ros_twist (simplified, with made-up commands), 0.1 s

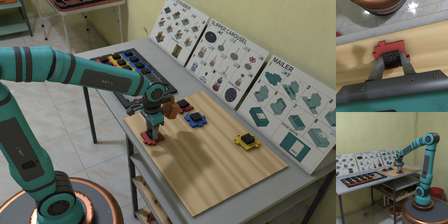R 476 -88 36, 0 0 -100, 17 99 0, 41. Camera -84 -807 893, 52 58 -63, 76 -66 2

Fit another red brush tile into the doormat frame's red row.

twist: {linear: {x: 0.028, y: 0.087, z: 0.117}, angular: {x: 0.00, y: 0.00, z: 0.32}}
gripper: {position: 0.031}
